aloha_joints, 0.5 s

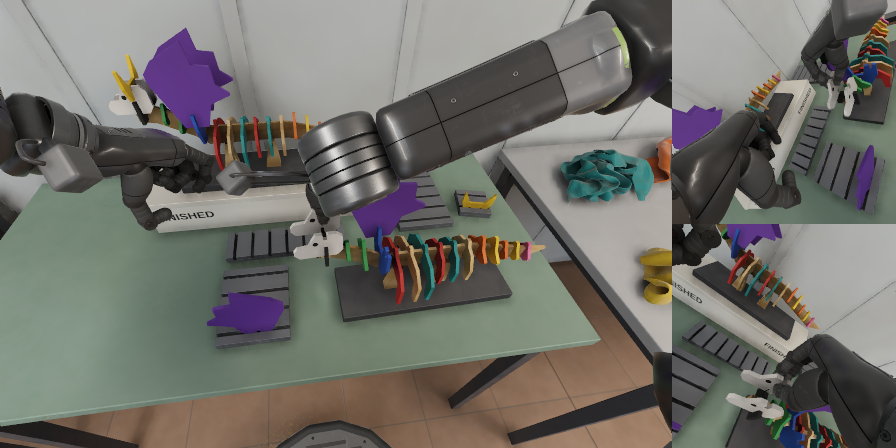R joints 119 24 -108 126 65 -79 109, 410 -35 1050, 9 1 -100, 100 -4 8, 0, tips 15 39 124, 24 53 125, 7 55 125, -10 43 56, -22 42 51. L joints 138 57 -124 127 94 -45 30, 400 150 1102, 4 -4 -100, -77 64 -6, 24, tips 17 -20 106, 16 -74 107, 6 -44 74, -10 -40 66, -22 -39 60. Torso joints 312. Base. Head -8 47. Camera 83 -10 1400, 65 -9 -75, -14 -99 0
[2.412, 0.993, -2.157, 2.214, 1.647, -0.792, 0.524, 0.25, 0.017, -0.020, 0.106, 0.016, -0.074, 0.107, 0.006, -0.044, 0.074, -0.010, -0.040, 0.066, -0.022, -0.039, 0.060, 2.084, 0.417, -1.892, 2.196, 1.137, -1.385, 1.897, 0.00, 0.015, 0.039, 0.124, 0.024, 0.053, 0.125, 0.007, 0.055, 0.125, -0.010, 0.043, 0.056, -0.022, 0.042, 0.051, 0.312, 0.000, 0.000, 0.000, -0.138, 0.826]

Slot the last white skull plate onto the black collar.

[2.412, 0.993, -2.157, 2.214, 1.647, -0.792, 0.523, 0.26, 0.017, -0.019, 0.107, 0.016, -0.074, 0.107, 0.006, -0.044, 0.074, -0.010, -0.040, 0.066, -0.021, -0.039, 0.059, 2.055, 0.410, -1.911, 2.201, 1.097, -1.383, 1.920, 0.00, 0.019, 0.062, 0.114, 0.021, 0.041, 0.120, 0.005, 0.044, 0.120, -0.010, 0.042, 0.056, -0.021, 0.042, 0.050, 0.312, 0.000, 0.000, 0.000, -0.139, 0.827]
